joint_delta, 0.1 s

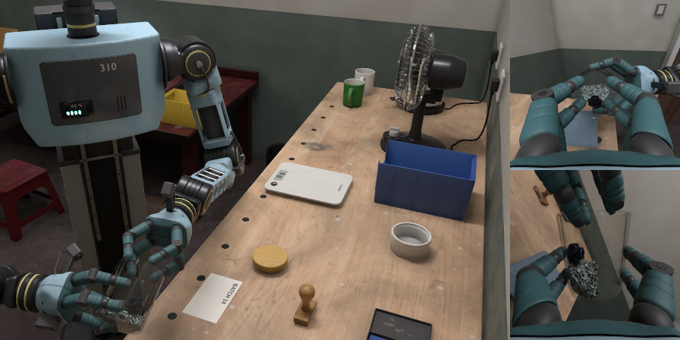R joints 65 45 -94 87 -144 -23 -124, 592 -35 963, 51 86 -5, 35 -16 92, 71, tips 18 -43 130, 19 43 131, -19 44 131, -19 -43 131. L joints 3 15 -27 115 -149 21 -104, 540 8 991, 79 -61 -1, -61 -79 0, 28, tips 18 22 131, 19 -22 131, -19 -21 131, -19 21 131. Torso joints 696. Camera 1196 -66 1527, -81 33 -49, 38 93 1

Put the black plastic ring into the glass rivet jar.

R501501500503502501503485t500542488i500441475m500441475r500558475 L498501500501501498500501t500499500i500500500m500492502r500508502
